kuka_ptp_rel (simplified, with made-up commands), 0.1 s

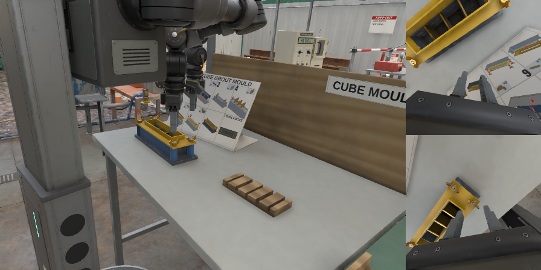R joints 91 -8 -114 132 -71 -15 93, 272 -38 963, 0 0 -100, -72 -70 0, 46. L joints 99 7 -122 103 -58 3 -48, 469 80 973, -1 0 -100, 80 61 0, 28. Torso joints 849. Base. Camera -307 -736 1277, 67 65 -36, 71 -71 4

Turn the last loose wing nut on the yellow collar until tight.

R: PTP_REL {A1 1.63, A2 -0.09, A3 0.22, A4 0.62, A5 1.02, A6 0.97, A7 0.47}
R: GRIP(59.7)
L: PTP_REL {A1 0.22, A2 0.02, A3 0.11, A4 0.04, A5 -0.10, A6 0.24, A7 0.03}
SET_torso({t1 -2.1})
